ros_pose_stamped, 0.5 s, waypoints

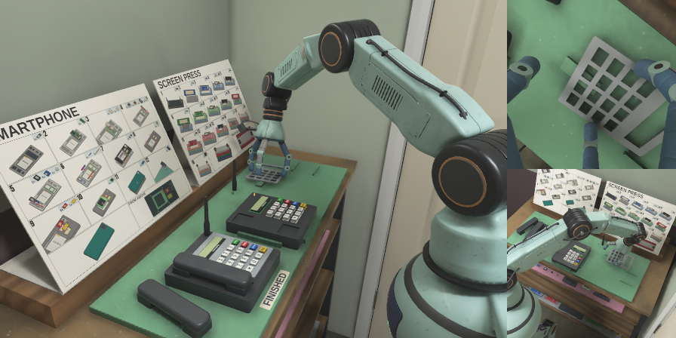R 450 -370 46, 1 35 -94, -1 -94 -35, 105, tips 0 -67 147, 51 28 148, -50 27 148. Base. Camera 151 642 526, 29 -86 -41, -95 -32 2
pose: {position: {x: 0.4504, y: -0.3704, z: 0.0460}, orientation: {x: -0.984, y: 0.006, z: -0.003, w: 0.177}}
gripper: {position: 0.1052}
thumb: {thumb_x: 0.0000, thumb_y: -0.0669, thumb_z: 0.1469}
index: {index_x: 0.0510, index_y: 0.0281, index_z: 0.1477}
middle: {middle_x: -0.0498, middle_y: 0.0272, middle_z: 0.1476}
base: {forward: 0.0000, left: 0.0000, turn_left: 0.000}

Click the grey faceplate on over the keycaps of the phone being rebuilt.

pose: {position: {x: 0.4439, y: -0.3595, z: 0.0720}, orientation: {x: -0.985, y: -0.036, z: 0.000, w: 0.169}}
gripper: {position: 0.0907}
index: {index_x: 0.0399, index_y: 0.0275, index_z: 0.1477}
middle: {middle_x: -0.0370, middle_y: 0.0265, middle_z: 0.1476}
base: {forward: 0.0000, left: -0.0001, turn_left: 0.000}
